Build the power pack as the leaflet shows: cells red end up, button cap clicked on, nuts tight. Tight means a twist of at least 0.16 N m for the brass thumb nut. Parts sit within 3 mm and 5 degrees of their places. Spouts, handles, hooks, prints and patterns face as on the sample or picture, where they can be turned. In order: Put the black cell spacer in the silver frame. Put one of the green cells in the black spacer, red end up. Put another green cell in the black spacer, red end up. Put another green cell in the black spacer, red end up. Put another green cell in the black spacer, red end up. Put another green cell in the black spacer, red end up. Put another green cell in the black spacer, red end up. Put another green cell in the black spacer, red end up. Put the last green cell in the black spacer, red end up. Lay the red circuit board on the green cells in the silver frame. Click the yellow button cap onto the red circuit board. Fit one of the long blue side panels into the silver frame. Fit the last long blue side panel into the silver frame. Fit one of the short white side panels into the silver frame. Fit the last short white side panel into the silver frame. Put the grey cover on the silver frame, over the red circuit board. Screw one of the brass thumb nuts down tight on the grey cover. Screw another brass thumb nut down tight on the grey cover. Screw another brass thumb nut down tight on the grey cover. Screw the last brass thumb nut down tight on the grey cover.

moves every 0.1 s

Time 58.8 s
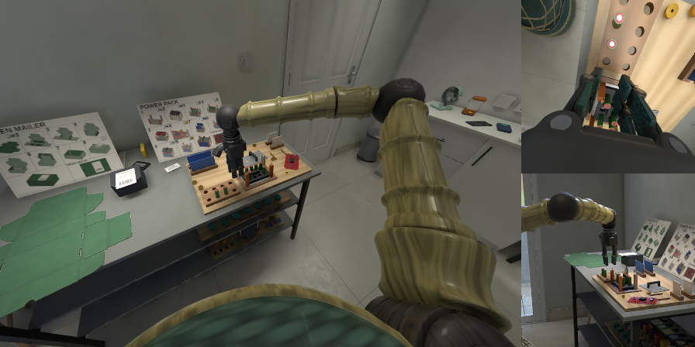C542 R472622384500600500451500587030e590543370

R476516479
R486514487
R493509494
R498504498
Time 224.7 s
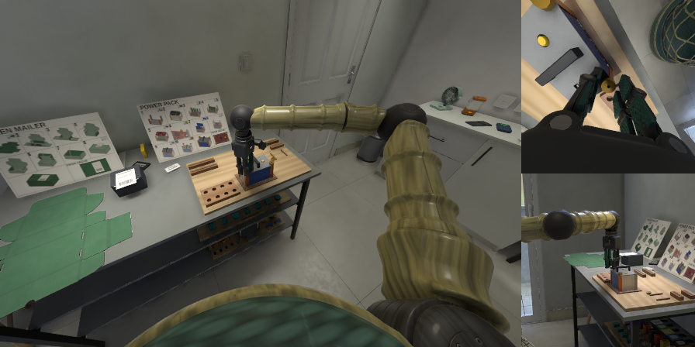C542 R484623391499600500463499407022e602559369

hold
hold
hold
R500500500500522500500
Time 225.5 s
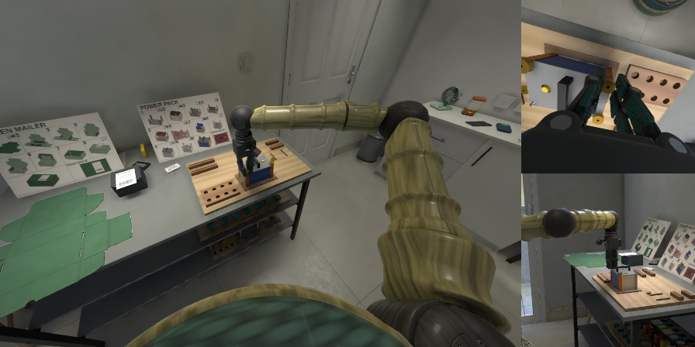C542 R484624391499600500407499463019e602557369

R500500500500553501500e500497499
R500500500500553501500
R500500500500553501500
R500500500500553501500e500496499
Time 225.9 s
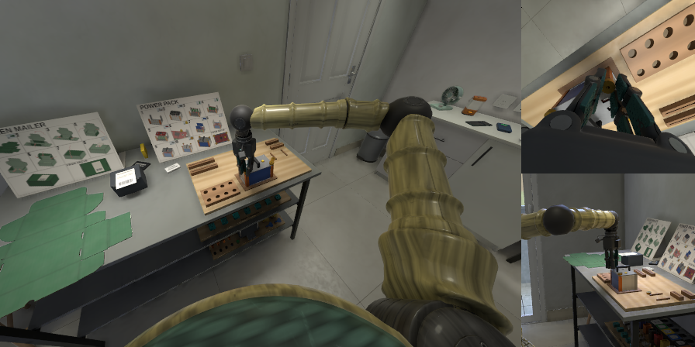C542 R484623391499600500408499539019e602554368

R500500500500552501500
R500500500500553501500
R500500500500553501500e500495499
R499500500500553500500
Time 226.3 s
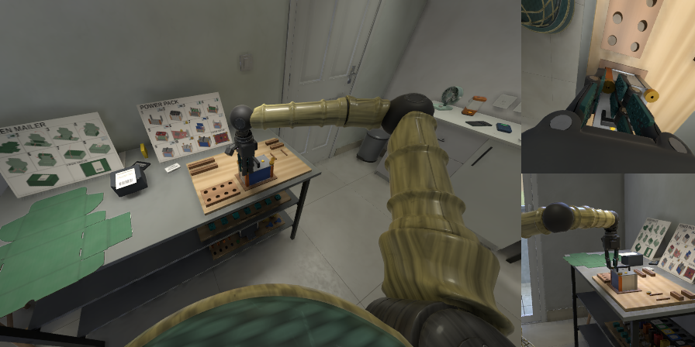C542 R484623391499600500463500593019e602552368

R500500500500553501500
R500500500500553501500e499495499
R500500500500553500500
R500500500500553500500
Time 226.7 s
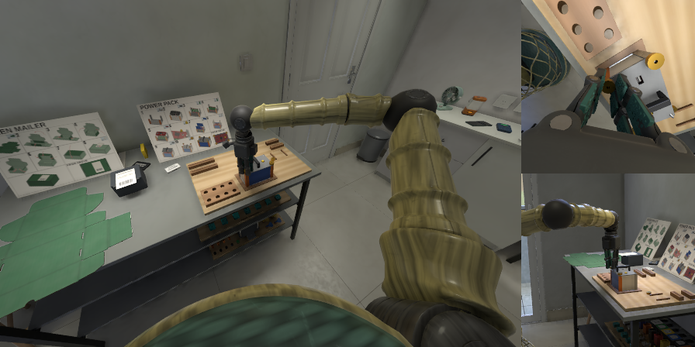C542 R484624391499600500540500592019e601549367

R499500500500553500500e499494499
R500500500500553501500
R500500500500552501500
R500500500500552501500e498493499
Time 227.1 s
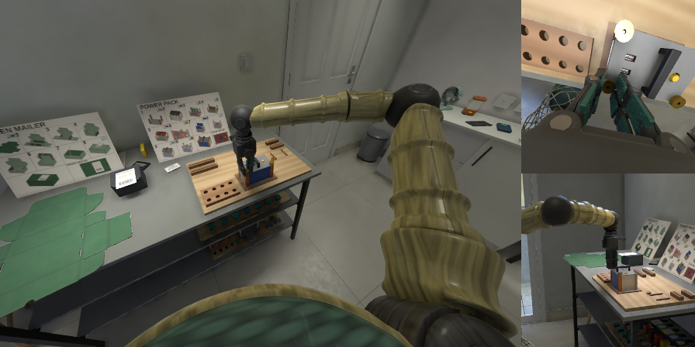C542 R484623391499600500593500537019e601546367

R499500500499553500500
R499500500499553501500
R500500500500553501500e499493498
R500500500500553500500
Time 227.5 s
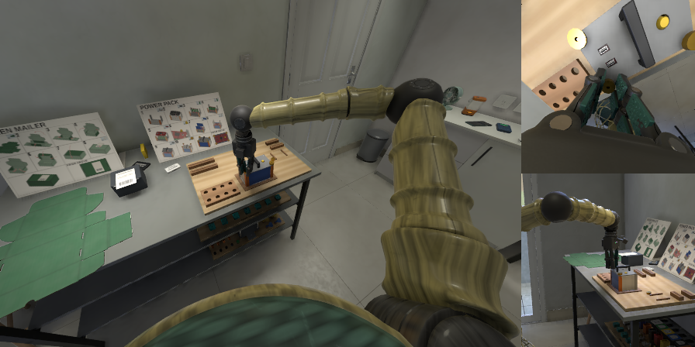C542 R484624391499600500591500460019e600542366

R500500500500553500500e499492498
R500500500500553501500
R500500500500553501500e499492498
R500500500500553500500
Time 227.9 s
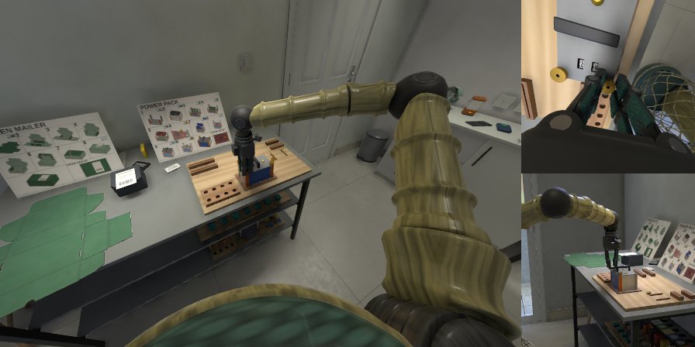C542 R484624391499600500536500407019e599539365

R499500500500539500500
R499500500500518500500
hold
hold
